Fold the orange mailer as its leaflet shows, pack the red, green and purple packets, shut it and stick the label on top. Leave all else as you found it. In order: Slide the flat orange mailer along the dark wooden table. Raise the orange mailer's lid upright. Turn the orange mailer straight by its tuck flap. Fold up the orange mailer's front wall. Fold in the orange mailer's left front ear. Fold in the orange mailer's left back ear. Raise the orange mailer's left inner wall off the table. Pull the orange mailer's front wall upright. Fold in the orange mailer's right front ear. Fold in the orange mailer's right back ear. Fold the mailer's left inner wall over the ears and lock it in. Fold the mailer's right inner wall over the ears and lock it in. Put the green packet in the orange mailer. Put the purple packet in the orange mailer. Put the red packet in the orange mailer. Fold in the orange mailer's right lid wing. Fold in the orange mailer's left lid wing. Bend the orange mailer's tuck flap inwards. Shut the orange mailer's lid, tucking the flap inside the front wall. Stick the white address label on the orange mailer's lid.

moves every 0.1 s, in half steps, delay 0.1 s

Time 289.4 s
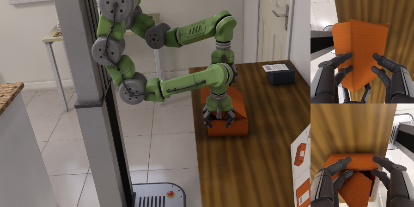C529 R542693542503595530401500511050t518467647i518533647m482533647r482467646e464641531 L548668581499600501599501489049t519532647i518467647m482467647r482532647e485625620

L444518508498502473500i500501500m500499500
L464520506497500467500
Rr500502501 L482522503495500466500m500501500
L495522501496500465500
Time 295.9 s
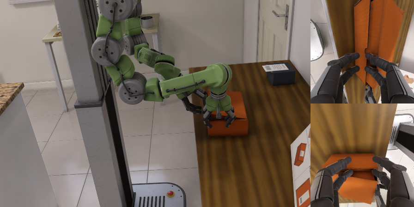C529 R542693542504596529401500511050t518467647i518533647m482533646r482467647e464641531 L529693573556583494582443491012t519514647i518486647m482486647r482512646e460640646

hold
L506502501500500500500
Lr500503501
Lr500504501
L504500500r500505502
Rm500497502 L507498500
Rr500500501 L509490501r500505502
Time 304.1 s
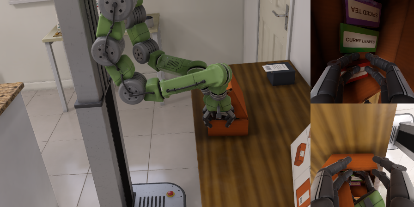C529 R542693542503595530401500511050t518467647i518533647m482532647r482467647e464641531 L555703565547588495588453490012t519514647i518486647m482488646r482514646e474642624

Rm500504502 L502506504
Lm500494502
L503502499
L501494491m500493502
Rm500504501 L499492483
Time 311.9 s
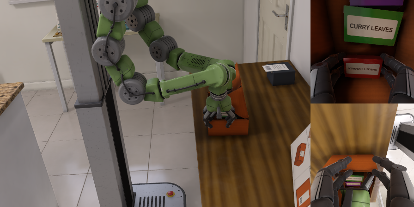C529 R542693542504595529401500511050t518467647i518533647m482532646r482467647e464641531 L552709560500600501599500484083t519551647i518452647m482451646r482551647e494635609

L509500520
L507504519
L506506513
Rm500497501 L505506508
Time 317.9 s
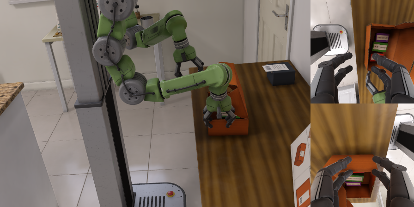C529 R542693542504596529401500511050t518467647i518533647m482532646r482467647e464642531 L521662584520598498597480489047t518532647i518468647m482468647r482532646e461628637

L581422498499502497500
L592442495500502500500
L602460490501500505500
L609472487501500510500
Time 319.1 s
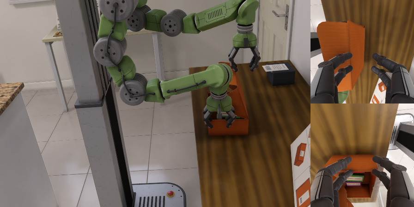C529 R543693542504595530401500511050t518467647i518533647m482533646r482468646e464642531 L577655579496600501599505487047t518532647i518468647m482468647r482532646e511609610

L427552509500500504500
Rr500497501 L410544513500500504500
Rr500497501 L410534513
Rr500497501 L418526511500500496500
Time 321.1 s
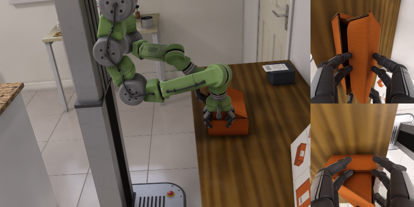C529 R542693542504596529401501512050t518467647i518533647m482532646r482467647e464642531 L543686583564576492576435490049t519533647i518468646m482468647r482533647e454636647

L502502501
hold
L503502499501500503500r500498500
L499500502502500513500t500498499
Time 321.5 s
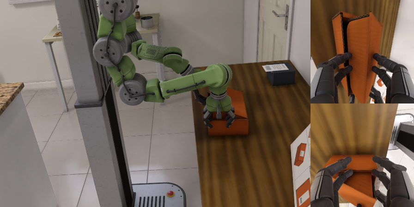C529 R542693542504596529401501512050t518467647i518533647m482532646r482467647e464642531 L543686583565576492575435490049t518533647i518468646m482468647r482533647e454636647

L496500502504500524500
Rm500509502 L495498501505500531500
L493500500505500534500i500502500m500502500
L490502501505500534500t500495500i500507499m500507499r500492499
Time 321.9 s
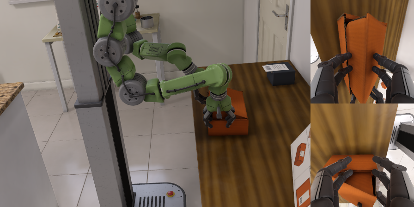C529 R542693542504596529401501512050t518467647i518533647m482533646r482467647e464642531 L542686583552585494585448489049t518533646i518467647m482468647r482534647e457636641

Rr500496501 L490504501505500534500t500494499i500509498m500509498r500490498
L489510503503500533500t500494499i500508498m500508498r500489498
L489514503503498533500t500494499i500507499m500507499r500491498
L486518503505500534500t500497500i500503500m500503500r500494499
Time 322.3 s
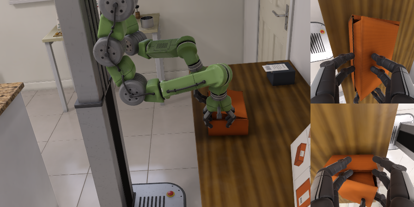C529 R542693542504596529401500511050t518467647i518533647m482533646r482468647e464642531 L539687583531595496594469488035t518527645i518476645m482476645r482527646e463635635

L490514501505500531500t500506501i500491502m500491502r500506501
Rm500509502 L495510501502500520500r500509502
Rr500495501 Lr500510502
Lr500508501
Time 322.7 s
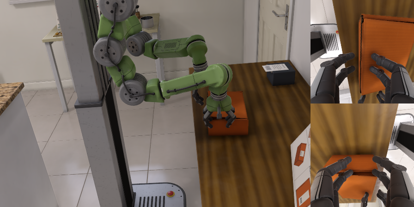C529 R542693542504595529401500511050t518467647i518533647m482533646r482468646e464642531 L537690584513599498598486488045t518531646i518470646m482470647r482530646e467635631

hold
L500502500501500503500r500501500
L497506501503500514500r500497500
Rm500510502 L495512501504500524500r500496500
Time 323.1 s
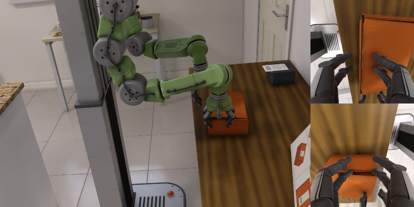C529 R542693542504596529401500511050t518467647i518533647m482533646r482467646e464642531 L536690584513599498598487488048t518532646i518468647m482469647r482536647e467635631

L497516501504500521500r500495499
L499518502502500513500r500495499
hold
Lr500497500
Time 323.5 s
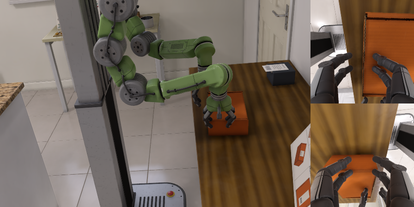C529 R542693542504596529401500511050t518467647i518533647m482533646r482467646e464642531 L536692584500600500599500488048t518532646i518468647m482468647r482533646e473634627

hold
Rm500510502r500494502 Lr500496501
R495514501t500503500i500497500m500503502r500500501 L496504502t501503500i500496500m500496500r500500501
R496500500t500509500i500492500m500493501r500507501 L497484501500500500500t501506500i500494500m500493500r500503501
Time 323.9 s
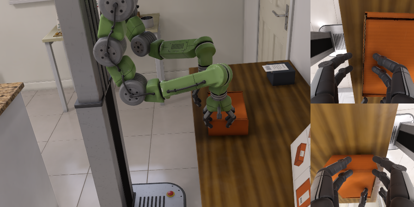C529 R542693542504596529401500511049t518468647i518532647m482533646r482467646e464642531 L536692584500600500599500488049t518533646i518468647m482468647r482533646e472634627

R497480498495502501500t500512500i500488500m500489500r500512500 L499462502500500496500t500505500m500494500r500504501
R499454495497502501500t500512500i500488500m500487500e503484499 L505444503500500493500r500504500e496494502
R497432489498502499500t500505500i500495500m500494500r500506500 L505442508500498493500r500503500
R493426484493500500500t500503500i500496500m500494500r500505500 L513444522501496491500
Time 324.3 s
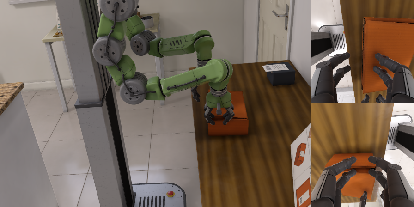C529 R542685541504596528401500513024t518481647i518520647m482521647r482478647e465640531 L537683584504600500599496488059t518538646i518463647m482462647r482537647e471633628

R490428482485496502500t500503499i500495499m500495499r500505499 L521448539499494490500
R486432484477494503500t500509497i500488496m500488496r500512496 L532448555499494490500
R482440484473492502500t500502499i500498499m500497499r500502499 L540452569501496491500
R474450484472492504500t500498501i500503501m500502501r500499501 L543456575501496491500
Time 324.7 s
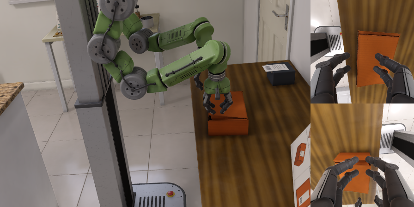C529 R540671537502599514400501509010t518487645i518512644m482513645r482486644e465634531 L543672595511599499599489492059t518538646i518463647m482462647r482538647e470630629

R472458485475494503500 L544460578500496493500
R478470489482496503500 L544462581500496493500
R486484492490496501500 L543468575501496494500
R493494496 L526480549
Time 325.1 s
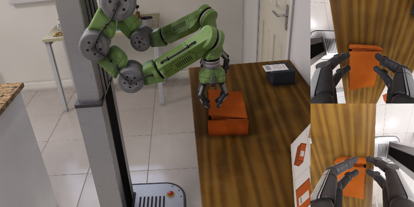C529 R536665534501600501400500506020t518483647i518518646m482518647r482483646e463629531 L551665609515599499599485494059t518538646i518463647m482462647r482538647e471628629

L510492518502498497500
R498500499499500502500
hold
hold
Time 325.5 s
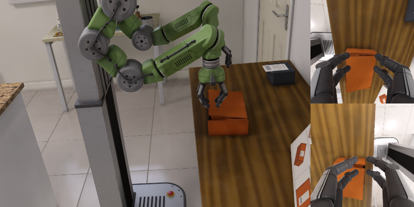C529 R535665534500600500400500505020t518483647i518518646m482518647r482483646e463628531 L554664613517599500598483495059t518538646i518463647m482462647r482538647e472628629

hold
L497500501
L496500500
hold
L496498500
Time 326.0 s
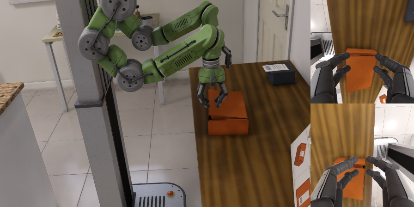C529 R535665534500600500400500505020t518483647i518518646m482518647r482483646e463628531 L554664613517599500598483495059t518538646i518463647m482462647r482538647e472628629

hold
Re491482499 Le497482501
hold
R497504501 L497504501
R499514502e500516500 L497516501e497508501
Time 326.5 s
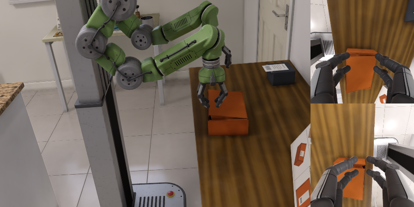C529 R535665534500600500400500505020t518483647i518518646m482518647r482483646e462626531 L553664613517599500598483495059t518538646i518463647m482462647r482538647e472627629

R499532502e498530499 L500532500e497518501
R497536501e497534501 L500536500e500528500
R498532499e497532501 L497534501e500532500
R498530499e498530499 L497530501e500532500
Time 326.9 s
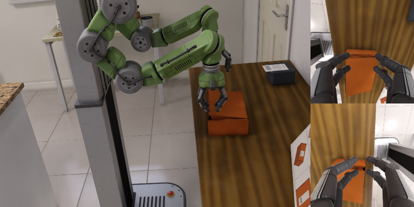C529 R535671534500600500400500505020t518483647i518518646m482518647r482483646e462632531 L554670613517599500598483495059t518538646i518463647m482462647r482538647e471632629

R497530501e498532499 L497530501e500530500
R497526501e500530500 L498526499e503528499
R497526501e500530500 L497526501e503528499
R497530501e498530499 L497528501e500530500
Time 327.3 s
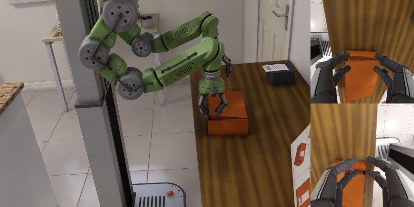C529 R535677534500600500400500505020t518483647i518518646m482518647r482483646e462638531 L554676613517599500598483495059t518538646i518463647m482462647r482538647e471638629

R499532502e500532500 L497530501e500530500
R500528500e500530500 L498530499e503530499
R498526499e500528500 L498526499e503528499
R498516499e500522500 L497516501e503524499
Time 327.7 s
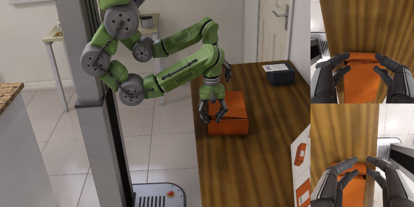C529 R535683534500600500400500505020t518483647i518518646m482518647r482483646e462645531 L554682613517599500598483495059t518538646i518463647m482462647r482538647e471644629

R497506501e500512500 Le503514499
Re500502500
hold
hold
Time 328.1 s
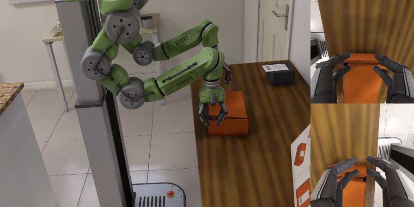C529 R535685534500600500400500505020t518483647i518518646m482518647r482483646e462646531 L553684613517599500598483495059t518538646i518463647m482462647r482538647e471646629

L538498526499500497500
L576494551499500495500
L596492566500500493500
L595492567500500493500
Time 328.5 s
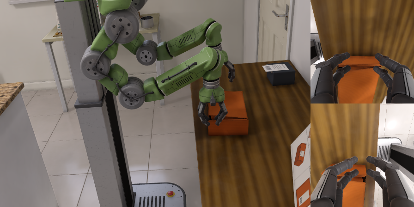C529 R535685534500600500400500505020t518483647i518518646m482518647r482483646e462646531 L563683619519598499598481495059t518538646i518462647m482462647r482538647e481645629

L595492567500498493500
L595490567500498493500
L593490566501498491500
L593490566501500491500
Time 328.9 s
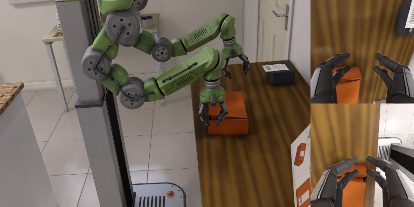C529 R535685534500600500400500505020t518483647i518518646m482518647r482483646e462646531 L581682631522598499597478496059t518538646i518462647m482462647r482538647e493644631

L593492566501500491500
L595492567501498491500
L595492567501498491500
L595490567501498491500
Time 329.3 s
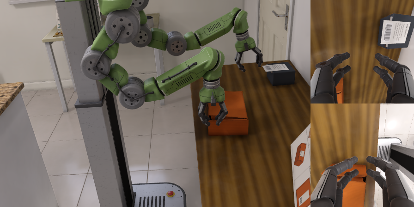C529 R535685534500600500400500505020t518483647i518518646m482518647r482483646e462646531 L603681647527596499596473497059t518538646i518462647m482462647r482538647e513637637

L594490565501498491500
L587490560501498491500
L556492539
L521494515500500496500
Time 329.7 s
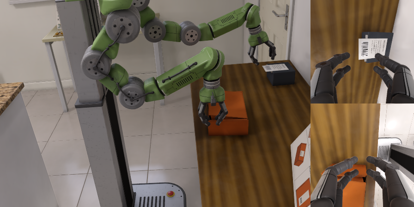C529 R535685534500600500400500505020t518483647i518518646m482518647r482483646e462646531 L621679660531595499595469498059t518538646i518462647m482462647r482538647e527629644

hold
hold
hold
hold
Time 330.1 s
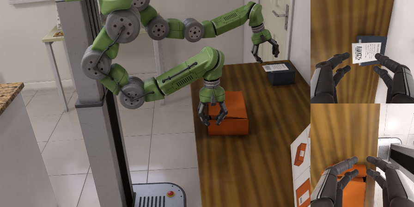C529 R535685534500600500400500505020t518483647i518518646m482518647r482483646e462646531 L622679660532595499595468498059t518538646i518462647m482462647r482538647e527629644

hold
L499500497
L499498497
hold
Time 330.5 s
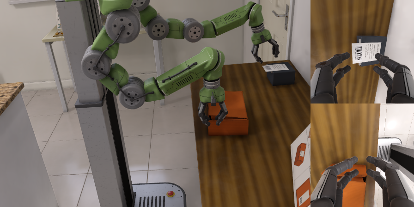C529 R535685534500600500400500505020t518483647i518518646m482518647r482483646e462646531 L623679660532595499595468498059t518538646i518462647m482462647r482538647e527629643

hold
hold
R510494537500506500500 Le503510502
R523490573498512499500
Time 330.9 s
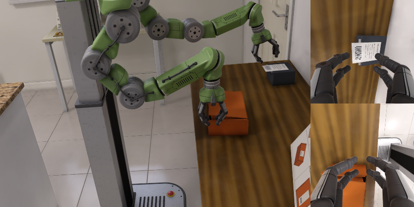C529 R535685534500600500400500506020t518483647i518518646m482518647r482483646e463646531 L623679660532595499595468498059t518538646i518462647m482462647r482538647e528629644

R527490594499512497500
R523496593501508498500
R518506593
R514510588
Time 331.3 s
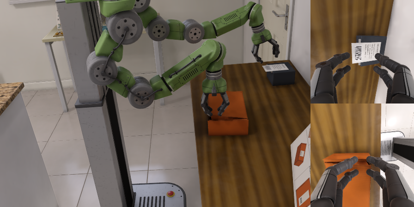C529 R541684553500600499401500513020t518483647i518518646m482518647r482483646e472648534 L623679660532595499595468498059t518538646i518462647m482462647r482538647e528630644

R510516567
R507524542
R502530520
R500530507
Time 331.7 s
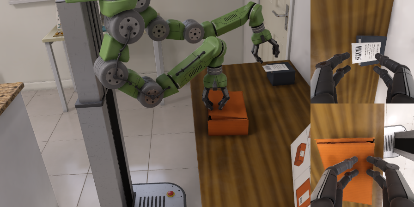C529 R543688566500600499401500513020t518483647i518518646m482518647r482483646e476651537 L623679660532595499595468498059t518538646i518462647m482462647r482538647e528630644

R499526502
R498520499
R497512498
hold
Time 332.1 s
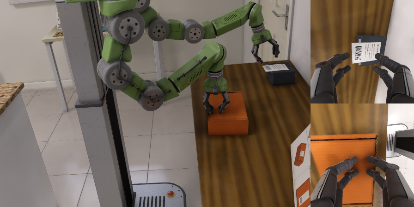C529 R543692566501600500401501513019t518483646i518518646m482518647r482483646e475653537 L623679660532595499595468498059t518538646i518462647m482462647r482538647e528630644

Rr500499501
Rt500499501
Rt500498501r500498501
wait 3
Rr500497501
hold
Rt500497501
hold
Rr500497501
hold
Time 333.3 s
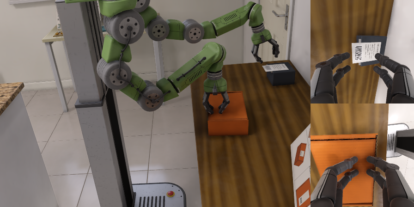C529 R543692566501600500401501513020t518482646i518518646m482518647r482482646e475653537 L623679660532595499595468498059t518538646i518462647m482462647r482538647e528630644

Rr500497501
hold
hold
Rr500496501
Rt500497501
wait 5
Rr500496502
Rt499497501
hold
hold
R498504499
R498502499
R498500499
R499498497t500497501
R498496496t501498501
R497496498t501500500
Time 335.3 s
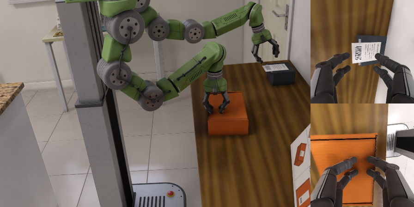C529 R543692566501600500401501513022t518480647i518518646m482518647r482481647e476653537 L623679660532595499595468498059t518538646i518462647m482462647r482538647e528630644

R498496499t501502499
Rt500503499r500502499
Rr500503499
hold
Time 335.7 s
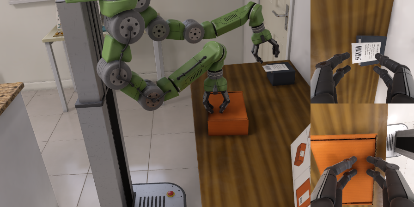C529 R543691566500600500401500513021t519482647i518518646m482518647r482481647e476653537 L623679660532595499595468498059t518538646i518462647m482462647r482538647e528630644

Rr500502499
hold
R497498498
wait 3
R498494496t500502500i500499500m500499500r500501500 L499526497
R499486495t500509497i500488496m500487495r500512496 L502552497
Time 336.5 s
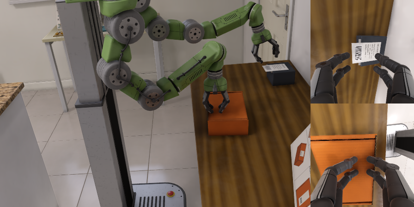C529 R543691566500600500401500513020t518482647i518518646m482518647r482482646e475652537 L623679660532595499595468498059t518538646i518462647m482462647r482538647e528631644

R498480487t500502500i500498500m500497500r500502500 L502562497
R497476477t500505499i500493498m500492498r500507498 L504550498
R497474456t500513494i500481491m500482491r500519491 L501540498
R499474436t500502500i500498500m500497500r500502500 L501524498
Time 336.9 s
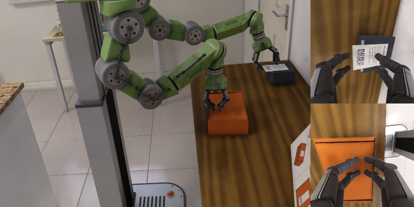C529 R543687563501600500401501513008t518488645i518511645m482510645r482489645e474650536 L624691660532595499595468498059t518538646i518462647m482462647r482538647e528633643

R502478424t500495502i500506503m500507503r500493503 L498510499
R505486419i500509504
R509490412m500506502r500495502
R512494416
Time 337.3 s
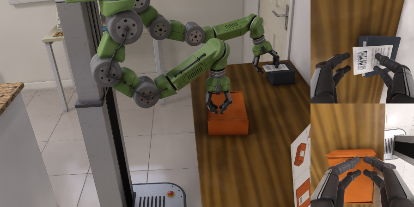C529 R544683547501600501401500513010t518487646i518512646m482512646r482487646e472647533 L624694660532595499595468498059t518538646i518462647m482462647r482538647e528633643

R508498444
R502500478
L498498499
R497498501
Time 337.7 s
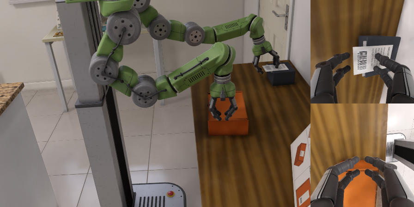C529 R546683538500600500401500513012t518486646i518514646m482514647r482486646e473646532 L624694660532595499595468498059t518538646i518462647m482462647r482538647e528633643

hold
hold
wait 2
L496496500
hold
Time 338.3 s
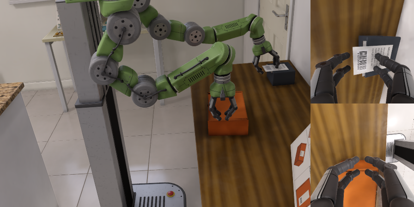C529 R546683538500600500401500513012t518486646i518514646m482514647r482486647e473646532 L624694660532595499595468498059t518538646i518462647m482462647r482538647e528633643

hold
L498498499
L508498498
L527498498
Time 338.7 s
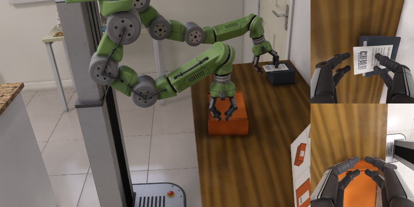C529 R546683538500600500401500513012t518486646i518514646m482514647r482486647e473646532 L624693660532595499595468498059t518538646i518462647m482462647r482538647e529633643

L534496498
L527492498
L514486499
L507476500
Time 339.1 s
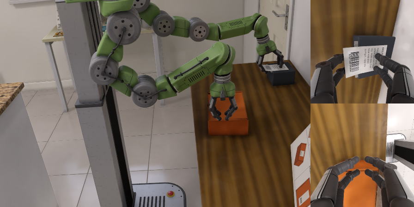C529 R546683538500600500401500513012t518486646i518514646m482514647r482486647e473646532 L630693660532595499595468498059t518538646i518462647m482462647r482538647e534627644

L504470498
L504472498
L503478499
hold
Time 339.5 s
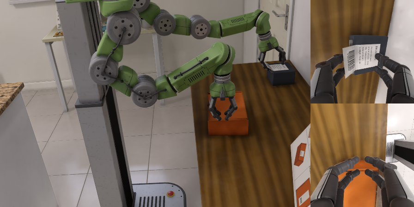C529 R546683538501600500401501513012t518486646i518514646m482514647r482486647e473646532 L632688659532595499595468498059t518538646i518462647m482462647r482538647e536625644

hold
L498498499
hold
hold
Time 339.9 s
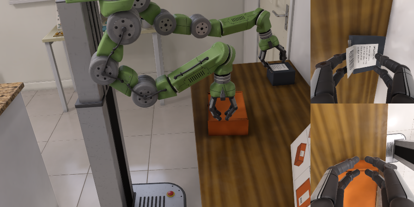C529 R546683538500600500401500513012t518486646i518514646m482514647r482486647e473646532 L632687660532595499595468498059t518538646i518462647m482462647r482538647e536625644

L494500499t500495500i500505500m500505500r500495500
L491500499
L491500499t500495500i500505500m500505500r500495500
L491498499t500495500i500505500m500505500r500495500
